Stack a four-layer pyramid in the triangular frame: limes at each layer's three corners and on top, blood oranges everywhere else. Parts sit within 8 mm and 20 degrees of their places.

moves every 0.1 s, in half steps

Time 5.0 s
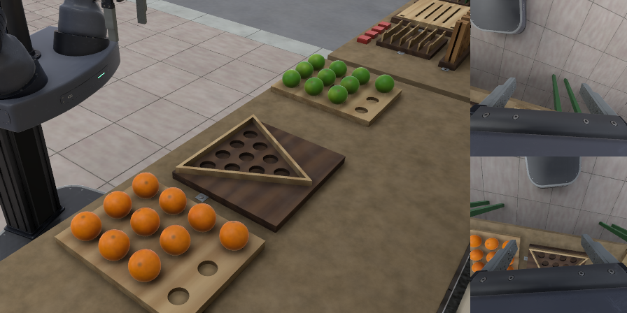C536 R447601504500600500536500593110e376521478 L483602642500600500536500593110e410522622

R496498499 L496498499
B503501498
B511505493
R500500500 B523511486
B535516479
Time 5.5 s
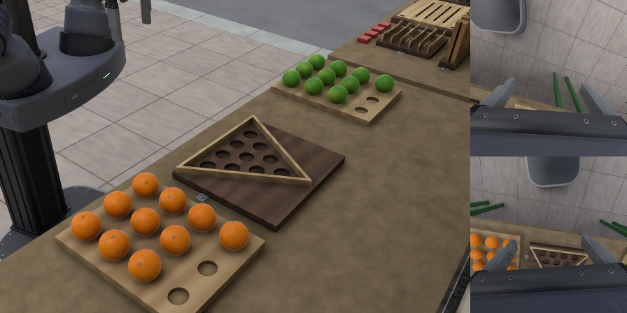C536 R452601502500600500538500592110e380521478 L491602639500600500538500592110e416522622

B545519473
B552522468
L500498498 B559525463
B561527462
B562527462
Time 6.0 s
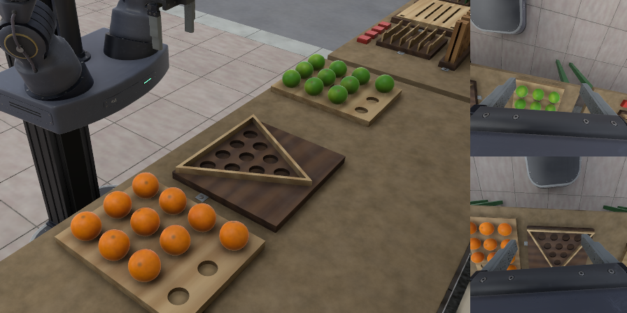C536 R477601493500600500549500587110e401521478 L533602623500600500549500587110e454522616

B561526463
B557524465
B551522468
B543518473
B532514480
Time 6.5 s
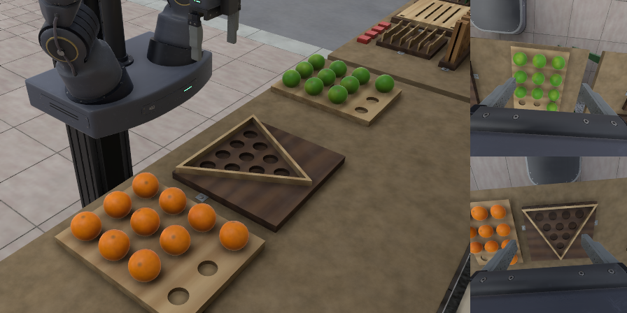C536 R498601481499600500559500581110e421521475 L568602604499600500559500581110e490522605

B520509487
B509504494
hold
hold
hold
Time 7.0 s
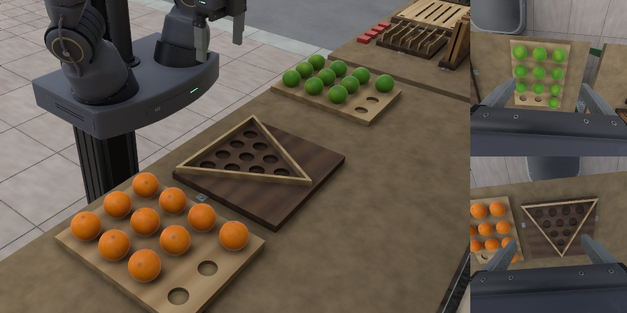C536 R500601479500600500560500580110e425521474 L572602602500600500560500580110e497522603

hold
hold
hold
hold
R488520479500500500460 L495524483500500500460
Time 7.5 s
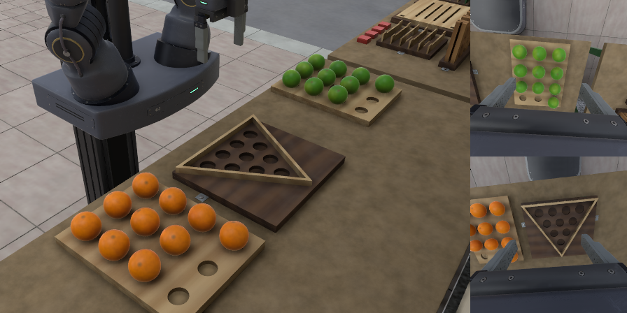C536 R500601479500600500560500580110e425521474 L573602601500600500560500580110e497522603

R478544457 L495550464
R469564439 L492572448
R462572430 L491584439
R459576425 L490592435
R460578423 L490592435
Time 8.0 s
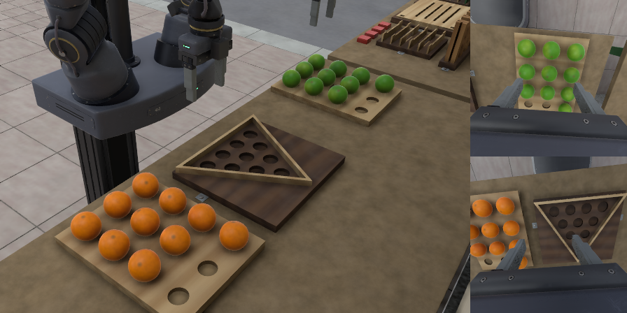C536 R493619462500600500560500580072e424522470 L571623587499600500560500580079e505524601

R461576425 L490590437
R461578425 L490592437500498498500
R463576428 L491590439
R461578425 L491590441
R463578428 L493578450498500500500
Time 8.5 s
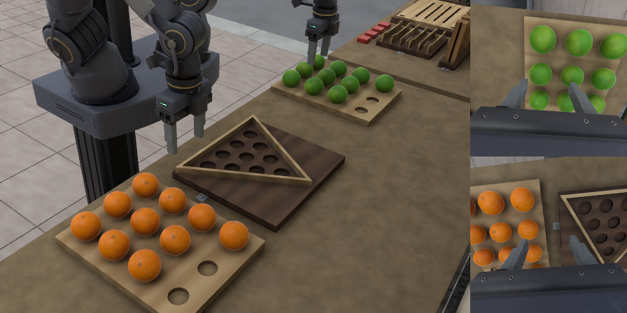C536 R483639443500600500560500580070e429526463 L569647571500600501559500581070e520529595

R462578430498498500500 L493564462
R468568441 L496536481
R476556455
R486532475500500498500
hold
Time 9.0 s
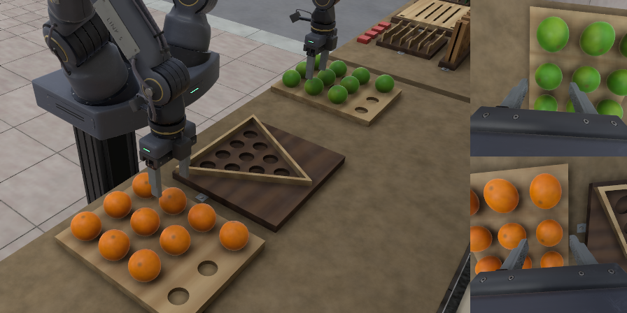C536 R477654431500600500559500581070e435532453 L569654568500600500559500581070e527533591

hold
R500498502 L498498500
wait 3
L498498502
hold
hold
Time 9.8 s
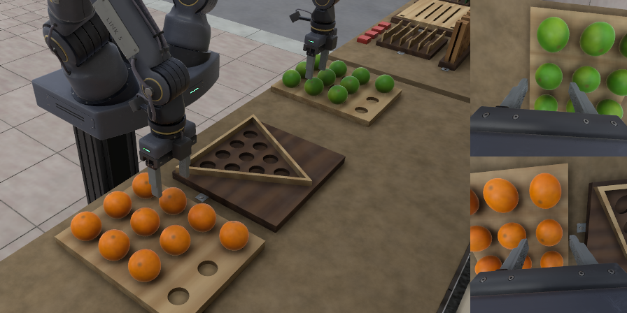C536 R478653431500600500559500581070e435532453 L569653567500600500559500581070e527533591

R500524502
R500550502
R500558502 L498498500
R498546502
R498528502
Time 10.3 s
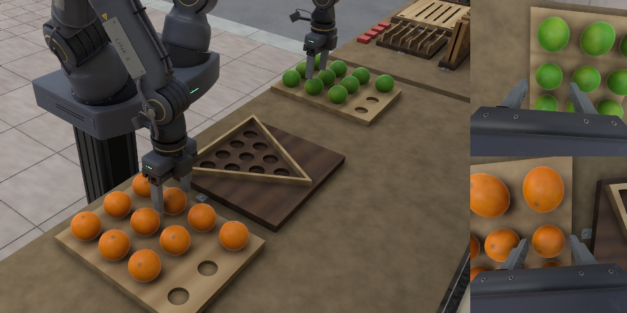C536 R478664432500600500559500581070e442537449 L569653567500600500559500581070e527533591

R498516502
hold
hold
R498500500500500500483
hold
hold
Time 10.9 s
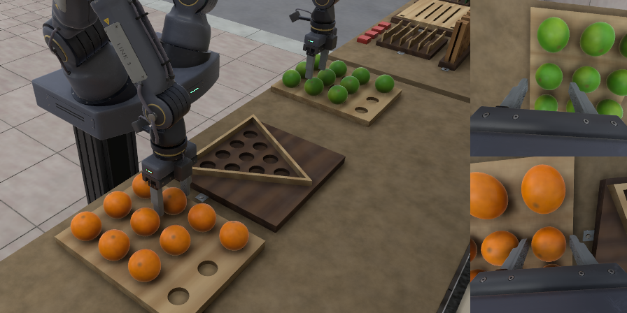C536 R478666432500600500559500581070e443539448 L569653567500600500559500581070e527533591

hold
hold
hold
R500492502
R501470504
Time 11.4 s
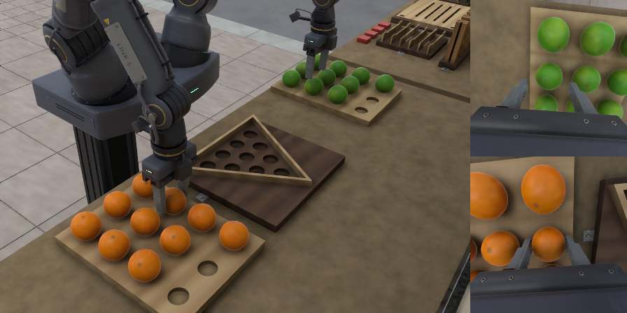C536 R478666432500600500559500581056e443539448 L569653567500600500559500581070e527533591

R508446510
R531436528
R555442551
R573460567
R576478569
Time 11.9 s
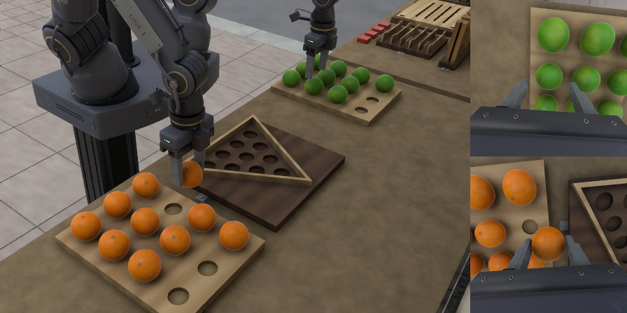C536 R488653441500600500559500581056e442532456 L569653567500600500559500581070e527533591

R578490570
R578496572
R578498574500500500500
R580498574
R578498570
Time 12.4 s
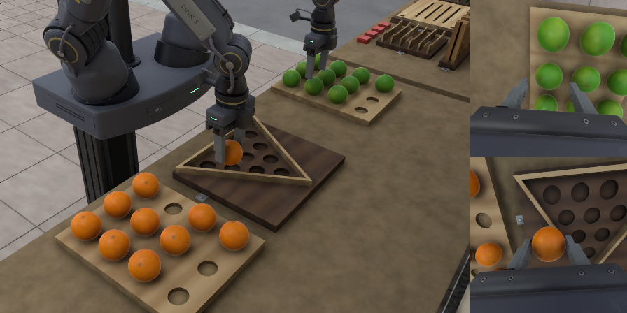C536 R509652459499600500559500581056e457535464 L569653567500600500559500581070e527533591

R582500573
R578502572
R576506571
R563516557
R547522542
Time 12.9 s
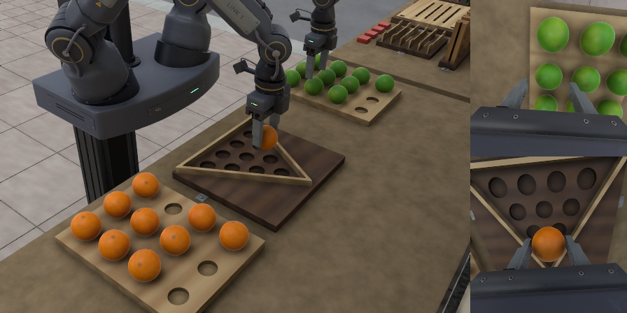C536 R529654477499600500559500581056e472541474 L569653568500600500559500581070e527533591

R523516521
hold
R498498500
hold
R498502500
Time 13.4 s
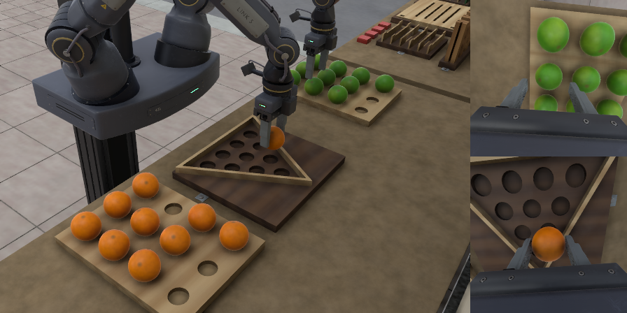C536 R532656480500600500559500581056e475543476 L569653568500600500559500581070e527533591

R496518499
R496536497
R496542497
R498536498
R498522500
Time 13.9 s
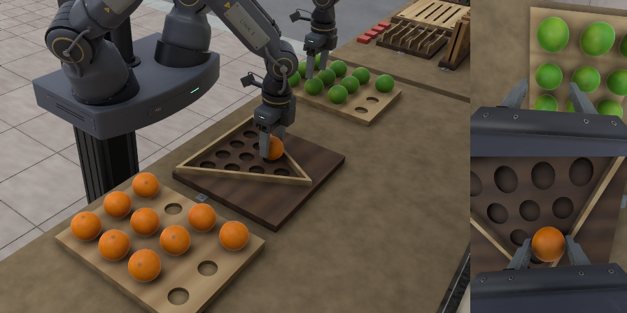C536 R532664480500600500559500581056e479547475 L569653568500600500559500581070e527533591

R498510500500502500514
hold
R498500500
hold
R496494499
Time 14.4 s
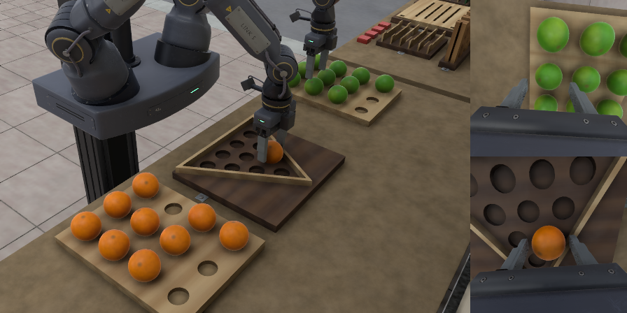C536 R532665479500600500560500580070e480548475 L569653568500600500559500581070e527533591

R496470499
R495444495
R479434472
R460442443
R448462421
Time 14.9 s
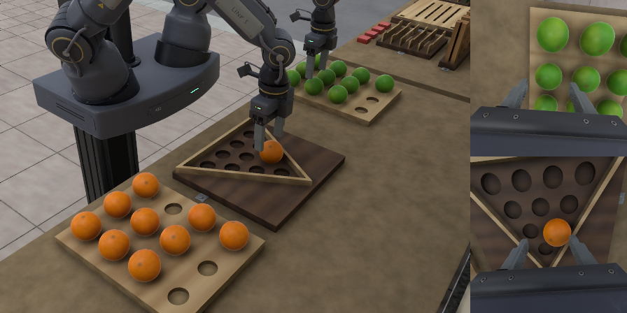C536 R528654474500600500560500580070e471541473 L569653568500600500559500581070e527533591

R442478412
R438492407
R440498409
R440500407
R442500410
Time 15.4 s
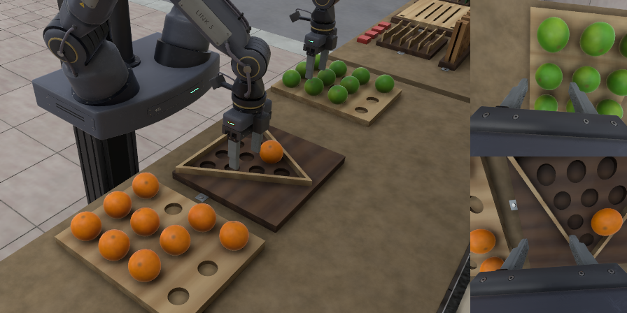C536 R514651451500600500560500580070e459538461 L569653567500600500559500581070e527533591

R438500407e454502455
R440500409
R442502412
R445504414
R451508426
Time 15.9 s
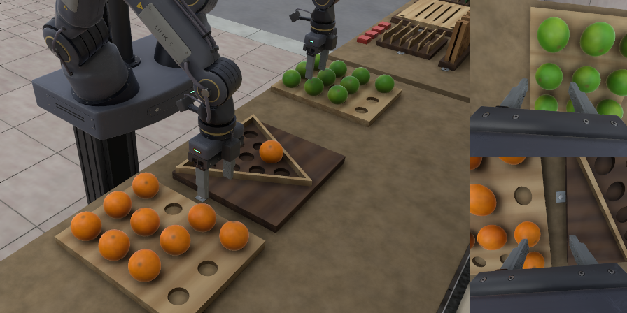C536 R499652428500600500560500580070e448539451 L569653567500600500559500581070e527533591

R460510442
R476508467
hold
hold
hold
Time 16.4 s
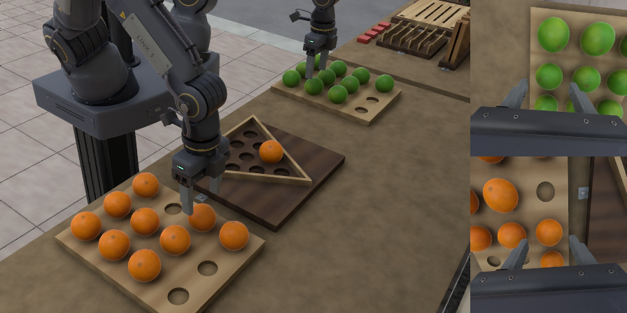C536 R494654420500600500560500580070e445540447 L569653567500600500559500581070e527533591

hold
hold
R498498502
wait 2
R498498502
hold
R498502502
R498524502
R498548502
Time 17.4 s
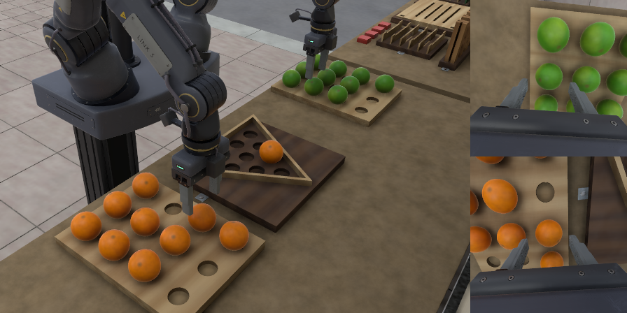C536 R494655420500600500560500580070e446541447 L569653567500600500559500581070e527533591

R498556502
R498546500498500498500
R498528500
R498514502
R500504502
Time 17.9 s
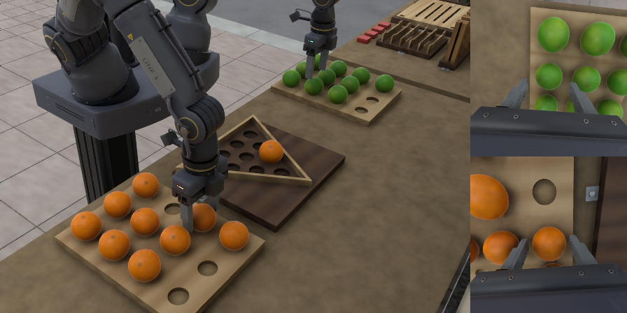C536 R494665420500600500560500580070e450546444 L569653567500600500559500581070e527533591

hold
hold
R500498500500498500483
hold
R498498500500500500500
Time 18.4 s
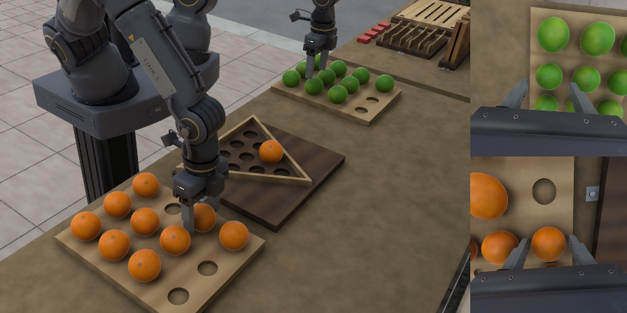C536 R494666420500600500559500581060e450546444 L569653567500600500559500581070e527533591

hold
hold
hold
R500494502
R501468506
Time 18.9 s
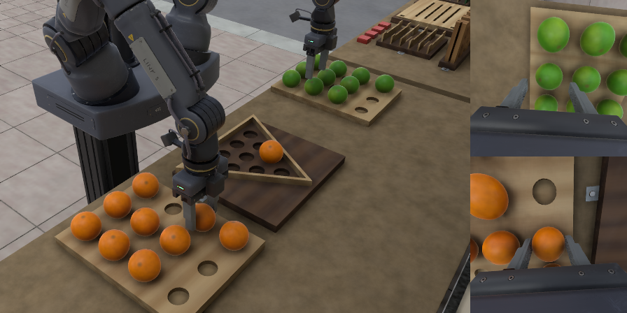C536 R494665420500600500559500580055e450546444 L569653567500600500559500581070e527533591

R503442517
R515432548
R526442578
R534464598
R537480607
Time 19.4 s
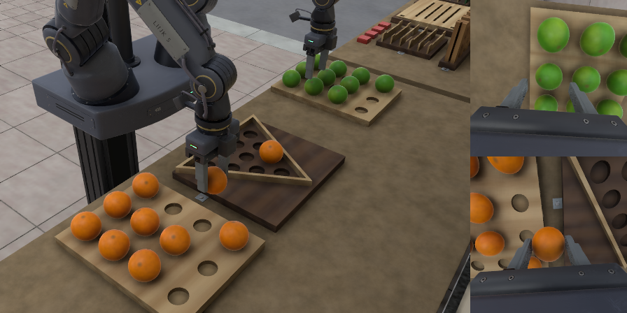C536 R500652437500600499559500580055e448537454 L569653567500600500559500581070e527533591

R538492609
R537496607
R539496607
R536498609
R538502611
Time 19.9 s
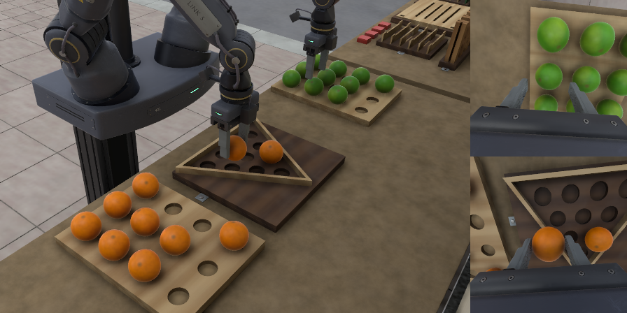C536 R510651465500600499559500580055e457534466 L569653567500600500559500581070e527533591

R535508604
R529516585
R521522563
R512516533
R504506513
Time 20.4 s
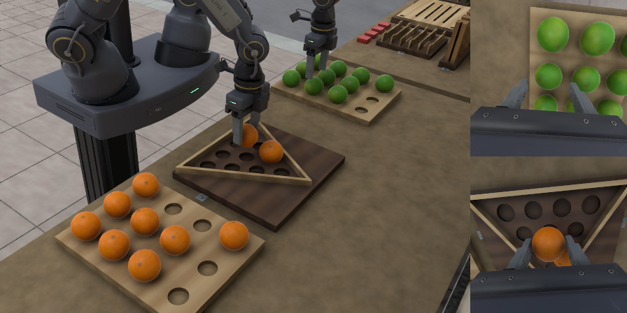C536 R516656481500600499560501580055e467536476 L569653568500600500559500581070e527533591

hold
R496498499
hold
hold
R496498497
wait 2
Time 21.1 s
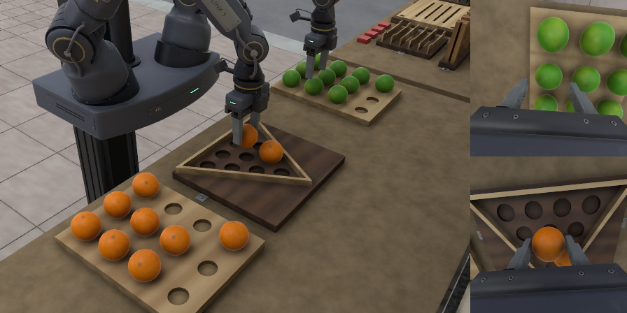C536 R516656481500600500559500580055e467536476 L569653568500600500559500581070e527533591

hold
R500518500
R500536500
R500544498
R502536498
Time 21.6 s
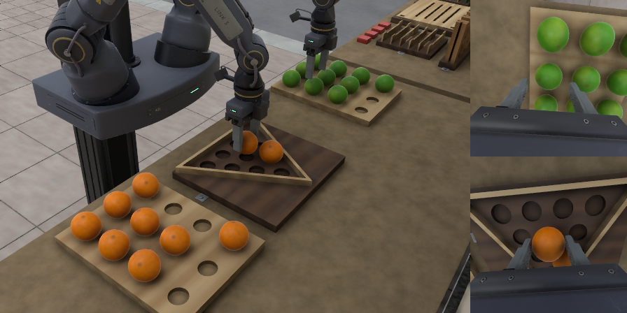C536 R517662481500600500559500580055e471539476 L569653568500600500559500581070e527533591

R502524500
R500512500500498500515
R498502500
hold
hold
